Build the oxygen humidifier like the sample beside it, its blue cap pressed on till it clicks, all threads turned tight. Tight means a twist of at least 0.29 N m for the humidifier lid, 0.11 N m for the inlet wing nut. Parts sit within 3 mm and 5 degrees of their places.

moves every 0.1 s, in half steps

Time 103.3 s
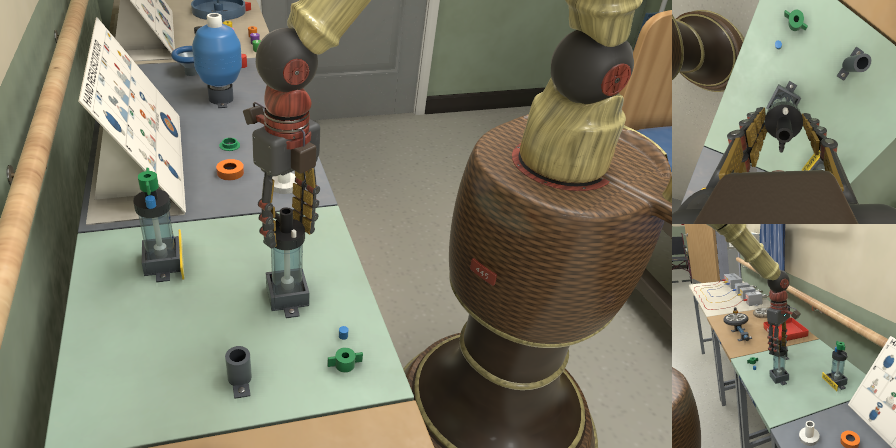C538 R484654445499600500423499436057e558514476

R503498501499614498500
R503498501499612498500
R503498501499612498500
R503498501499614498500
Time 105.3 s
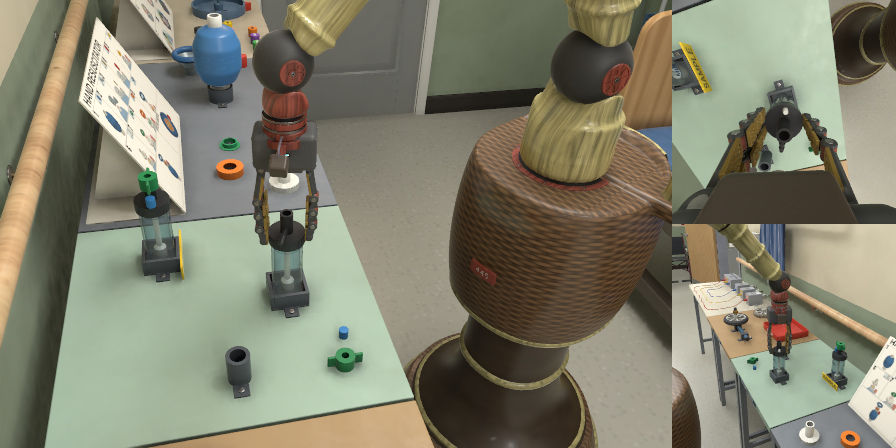C538 R484654445501600500600499491057e557514475

R503496501500612500500
R503496501500612500500
R500496500500606500500
R502498499500570500500
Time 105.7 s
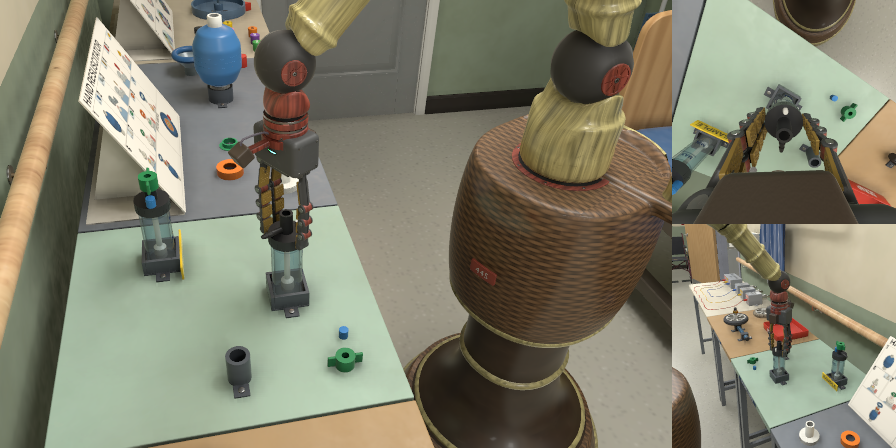C538 R484654445500600500566500425057e557514475

hold
R503496501
R503496501500500500500
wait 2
R501496502500500500540
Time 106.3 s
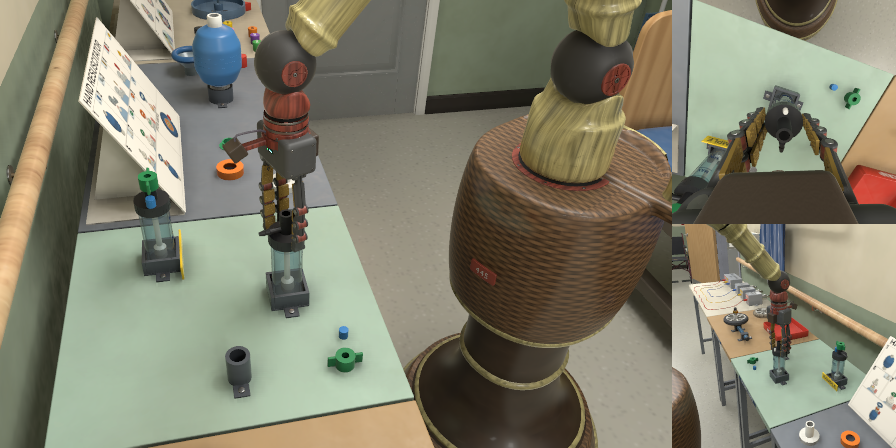C538 R485654445500600500556500417057e557514475

R501496502500500500540
R501496502500500500540
R503496501500500500540
R503496501500500500540
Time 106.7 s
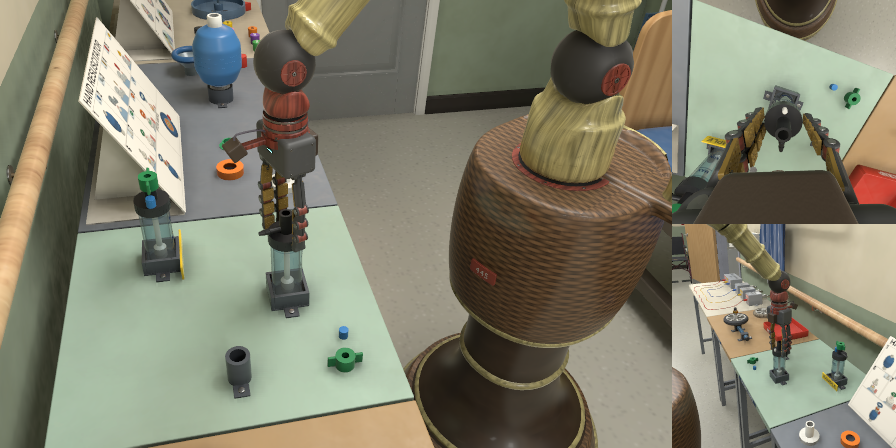C538 R484654445500600500556500417065e557514475

R503496501500500500540
R503498501500500500538
hold
hold
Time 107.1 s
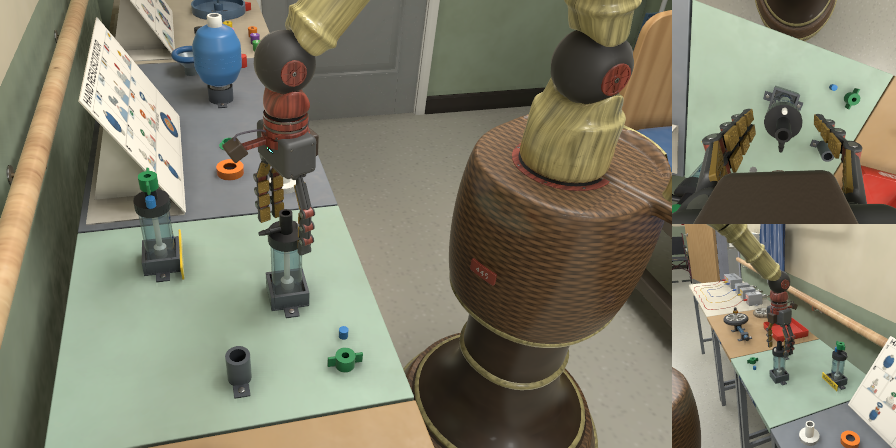C538 R485654445500600500556500417098e557514475

R500496500
hold
hold
R503498501501474502500
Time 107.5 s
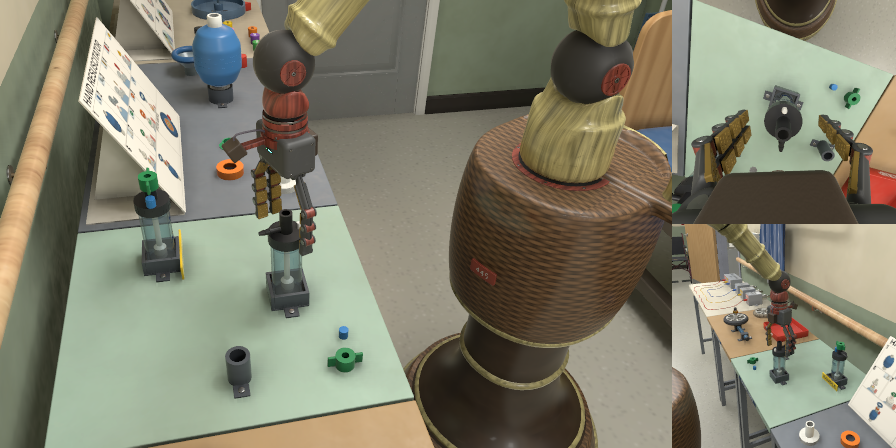C538 R484654445500600500556500417106e557514475

R503498501501430502500
R503496501500394500500
R503496501500380500500
R503496501500378500500
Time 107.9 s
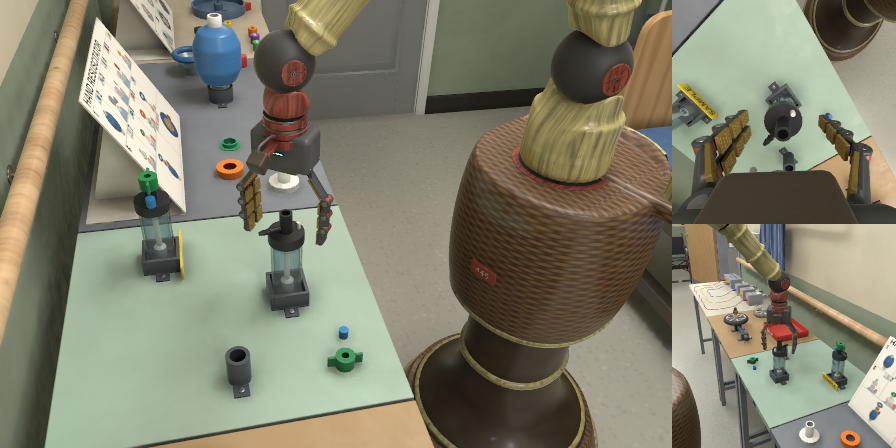C538 R484654445500600500597500475106e557514475

R503498501500380500500
R501496502500380500500
R501498502501380502500
R501496502501378502500
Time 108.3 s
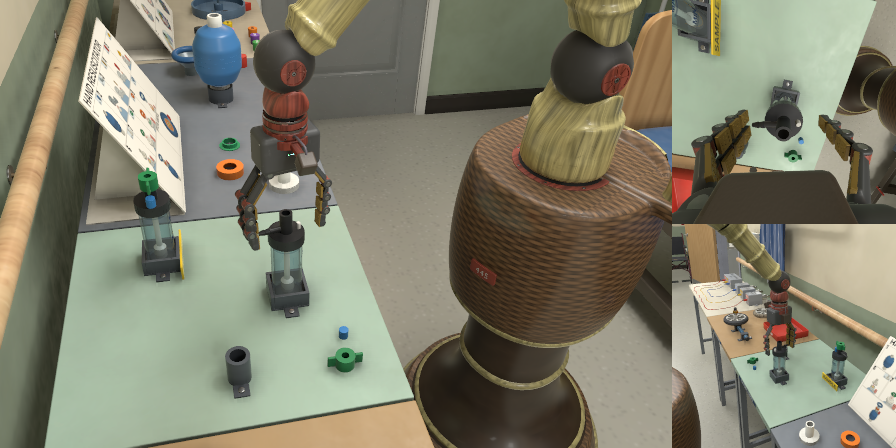C538 R484654445500600500583500555106e557514475

R503498501502378499500
R503496501502378499500
R502498499500380500500
R502496499500406500500
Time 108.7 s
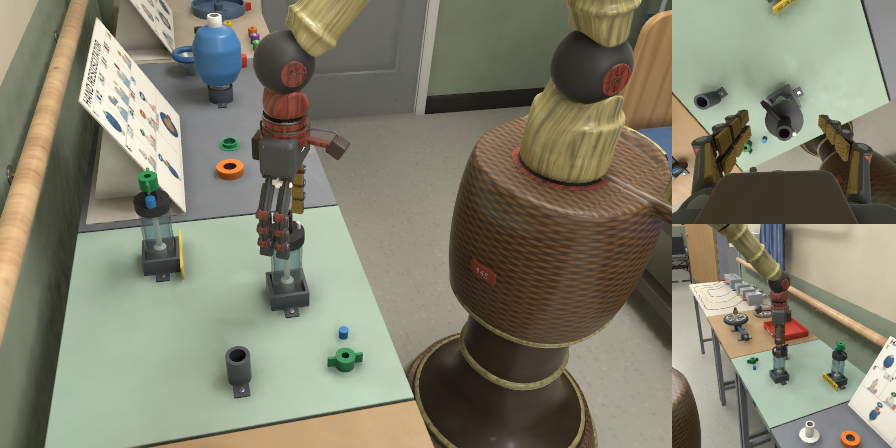C538 R484654445500600500524500597106e557514475

R503496501500450500500
hold
R501498502
hold
